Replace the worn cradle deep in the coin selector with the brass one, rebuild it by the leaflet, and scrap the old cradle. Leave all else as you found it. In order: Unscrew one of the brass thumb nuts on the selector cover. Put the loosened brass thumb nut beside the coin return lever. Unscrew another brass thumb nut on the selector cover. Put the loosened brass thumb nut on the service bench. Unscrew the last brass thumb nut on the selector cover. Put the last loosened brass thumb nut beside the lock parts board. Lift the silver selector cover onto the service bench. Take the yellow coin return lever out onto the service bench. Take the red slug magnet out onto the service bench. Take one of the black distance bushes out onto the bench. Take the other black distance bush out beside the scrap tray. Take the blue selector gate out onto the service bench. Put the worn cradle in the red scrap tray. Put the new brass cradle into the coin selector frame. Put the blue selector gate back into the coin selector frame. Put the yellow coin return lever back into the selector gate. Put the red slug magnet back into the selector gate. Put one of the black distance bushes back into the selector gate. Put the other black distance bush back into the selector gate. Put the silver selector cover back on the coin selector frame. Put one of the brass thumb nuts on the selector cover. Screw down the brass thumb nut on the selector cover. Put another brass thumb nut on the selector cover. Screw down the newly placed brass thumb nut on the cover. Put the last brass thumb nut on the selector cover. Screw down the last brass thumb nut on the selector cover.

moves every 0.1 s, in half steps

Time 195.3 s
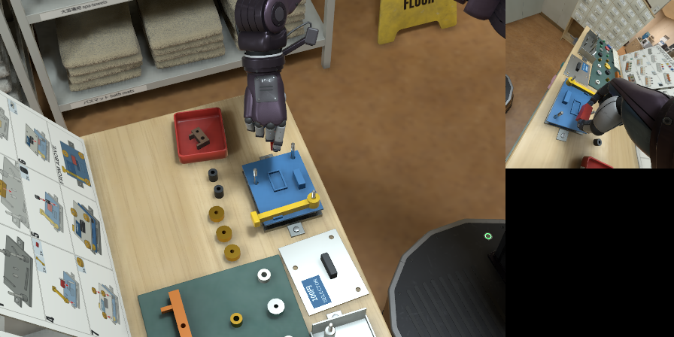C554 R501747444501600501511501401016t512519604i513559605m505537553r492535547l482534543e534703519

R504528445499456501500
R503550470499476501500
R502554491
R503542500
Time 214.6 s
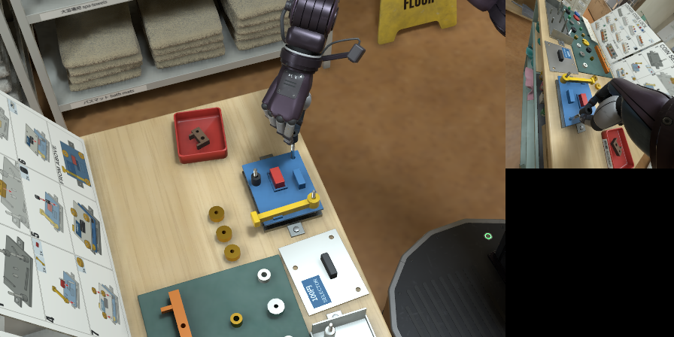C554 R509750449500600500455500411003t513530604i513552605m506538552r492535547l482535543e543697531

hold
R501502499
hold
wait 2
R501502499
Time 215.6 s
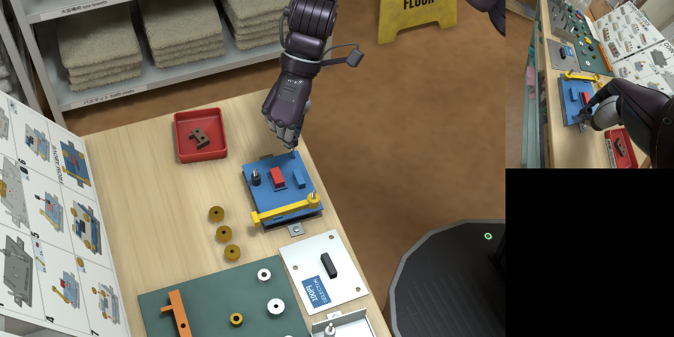C554 R508753449501600501456501410003t513530604i513552605m506538552r492535547l482535543e543698530

R503510500
R501510499
R501510499
R501510499t502510497r500501500
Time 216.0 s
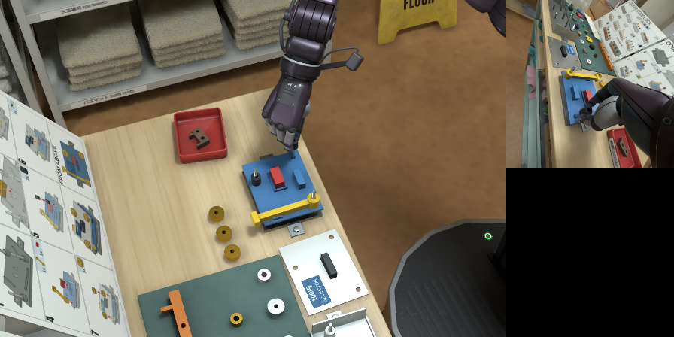C554 R508755449501600501456501410003t513530604i513552605m506538552r492535547l482535543e542699530

R501510499
R501510499
R501512499
R501512499
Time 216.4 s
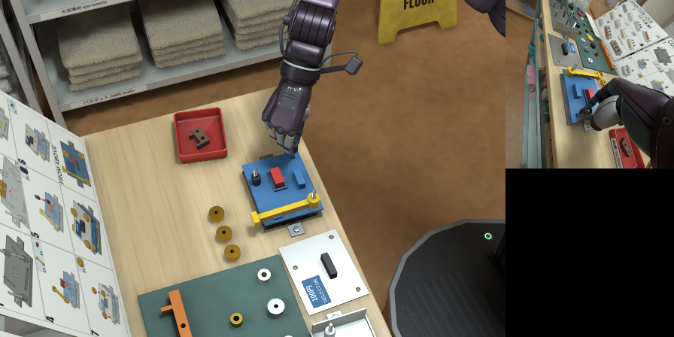C554 R508757449501600501456501410003t514529604i513552605m506538552r492536547l482535543e542700530

R503512497
R501510499
R503510500
R503510500
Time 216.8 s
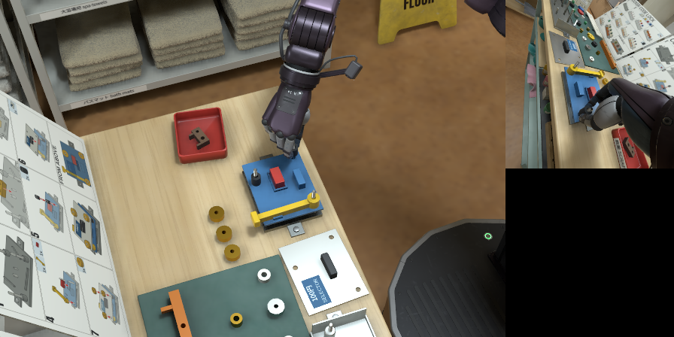C554 R508760449501600501456501410003t514529604i513552605m506538552r492536547l482535543e542701530

R503510497
R503510497
R501510499
R503508500
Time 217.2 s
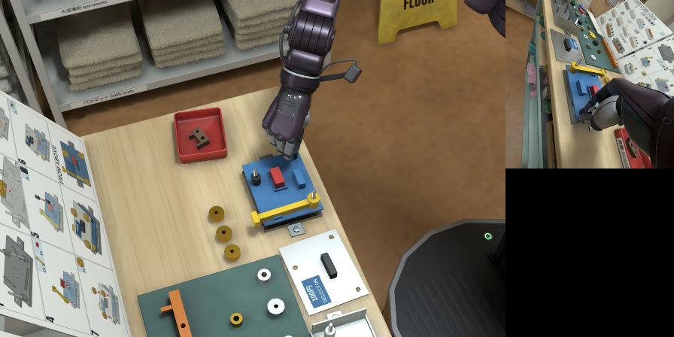C554 R508762449501600501456501410003t514529604i513552605m506538552r492536547l482535543e541701530

hold
hold
hold
Rt500505499i500494498
Rt501500500i500499500
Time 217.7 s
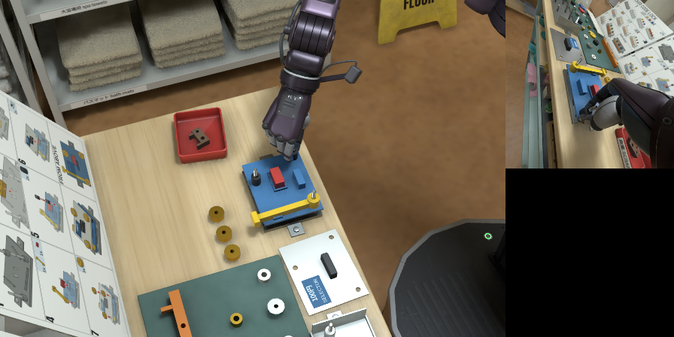C554 R508762449501600501456501410004t513529604i513552605m506538552r492536547l482535543e541702530

R501500499t500498500i500502500
Rt500496500i500504500
Rt500492500i500507500m500500502r500500501l500500501
Rm500499505r500500503l501498502
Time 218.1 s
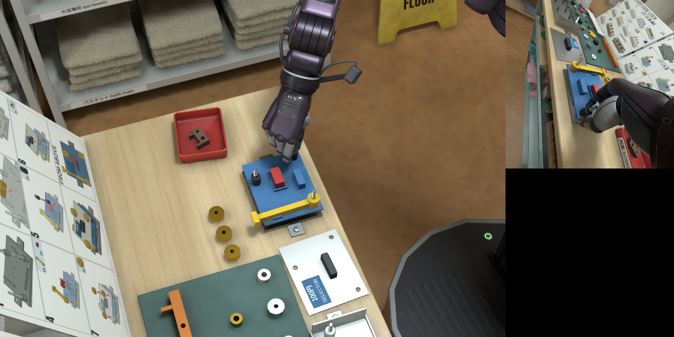C554 R508762449501600501456501410010t513524604i513556605m506538553r492536547l482535543e541702530

Rt500495500i500503500r500499503l500498504
Rm499500505r500498505l500499503
R501488499m499500505r500499503l500500502
R501466499r500500503l500501503
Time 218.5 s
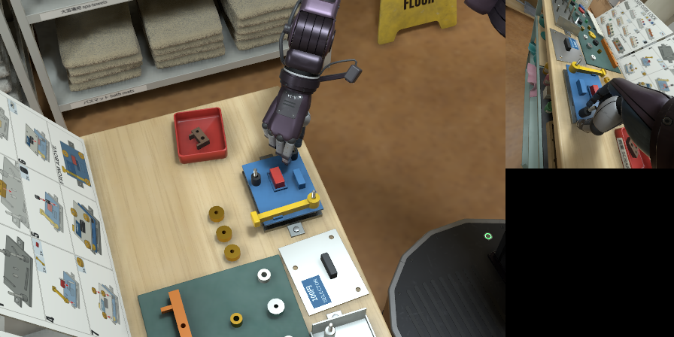C554 R508761449501600501456501410016t513520604i513560605m505537560r492534552l482533547e541701530

R501448499r500500502e510478507
R504444498m500500501l500500501e510476504
R503452497m500500501r500499502l501499502e507480501
R501468499l501499501
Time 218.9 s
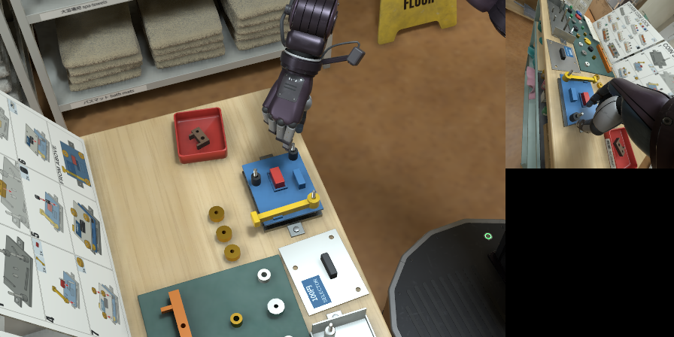C554 R509751449501600500456501410016t513520604i513560605m505537562r492534555l482533550e543697531

R500482497
R501494499
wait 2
Rt499499500i500501500m500500501
Rt499493501i501509501m500501510
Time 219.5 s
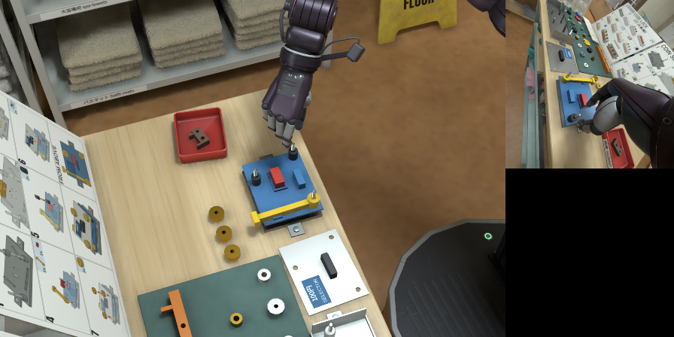C554 R509750449501600501456501410016t513519604i513560605m505537562r492534555l482533550e543697531

Rt499482501i502518501m499511528
Rt500475499i504524499m498537539
Rt500477498i505520498m500548531
Ri505512498m501538513
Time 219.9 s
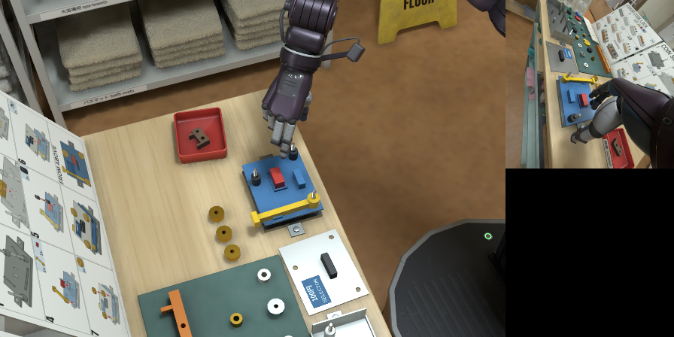C554 R509750449501600501456501410068t512495605i517585605m503568604r492534555l482533550e543697531

Rm502522502
hold
hold
hold
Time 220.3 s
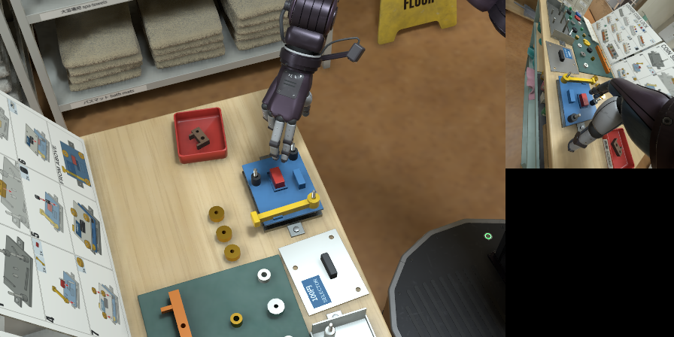C554 R509750449501600501456501410080t512489603i520589604m505590606r492534555l482533550e543697531

R507492471500512500500t500516502i500488501m500488500
R516484441500524500500
R524486411500536500500t500514501i500488500m500489500
R529494394500544500500t500509500i500490500m500489500
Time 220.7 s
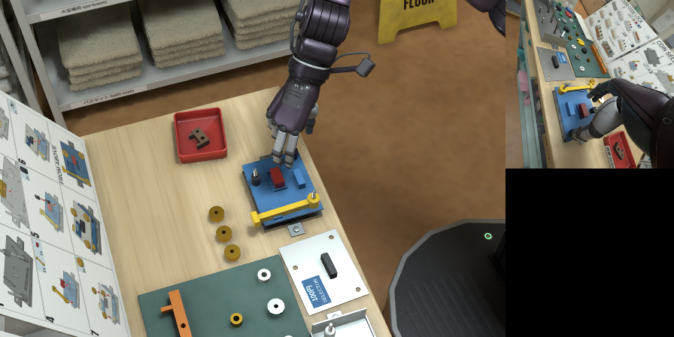C554 R511748440501600501444501417060t512504605i520576606m505578606r492534555l482533550e539692523

R530498387499548501500t500509500i500489500m500488500e459454379
R530498384499548501500t500511500i500489500m500488500e466458364
R530498384499548501500t500509500i500489500m500488500e476466354
R530504387499548499500t500508500i500494500m500494500e486478352
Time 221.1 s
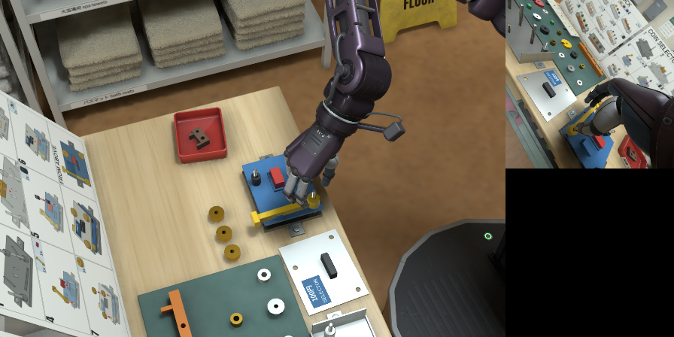C554 R516748417501600501420501440034t512516605i520562606m505563606r492534555l482533550e532683496

R528518398499544499500t500505499i500496499m500495499
R524536414499538501500t501505499i500496499m500497499
R516554444499524501500t500501500i500499500m500498500
R510562471499512501500
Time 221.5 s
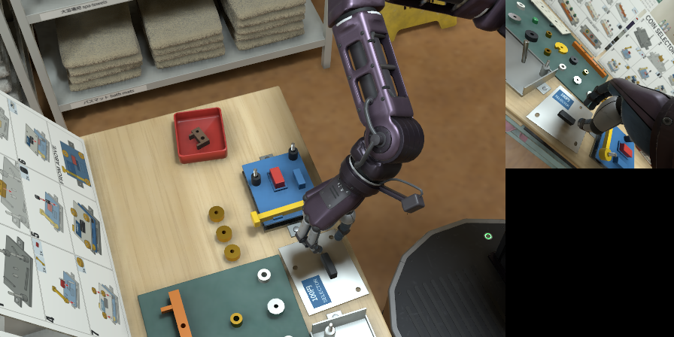C554 R520754400501600500407501462024t513522604i520557605m505558605r492534555l482533550e531685472

R504552493t500499500
R503532500
R503512500500500500500
hold
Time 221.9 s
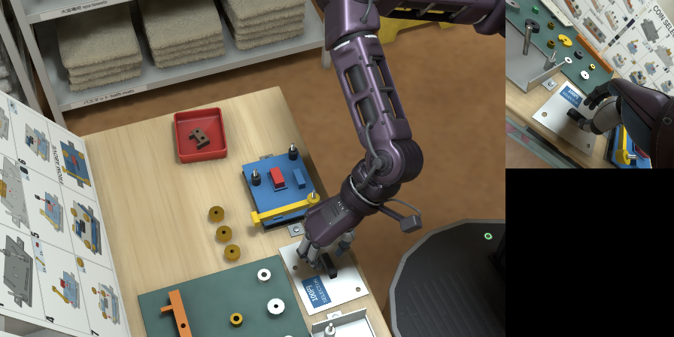C554 R521761399501600500407501464025t513521604i520558605m505558605r492534555l482533550e529690469

hold
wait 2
R504516498e500504494
R504532498e498514487
R504534498
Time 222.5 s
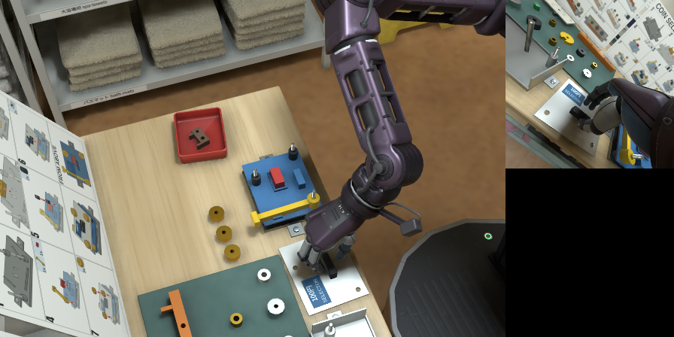C554 R521765399501600500407501464025t513521604i520558605m505558605r492534555l482533550e529691467

R503520497
R503510500
R503504500
hold
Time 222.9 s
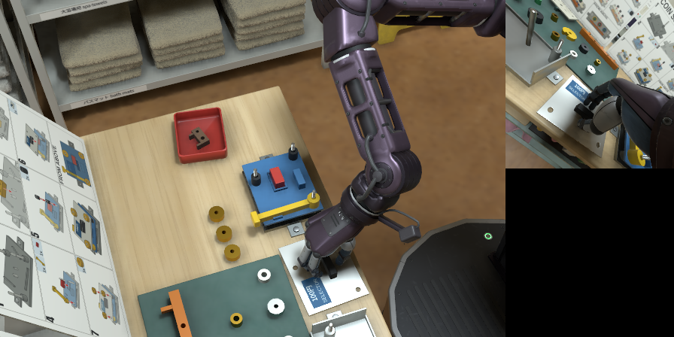C554 R521768399501600500407501464025t513521604i520558605m505558605r492534555l482533550e529693467

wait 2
Rt500505500i500495500m500495500
hold
Rt500505500i500495500m500494500
Rt500504500i500495500m500494500
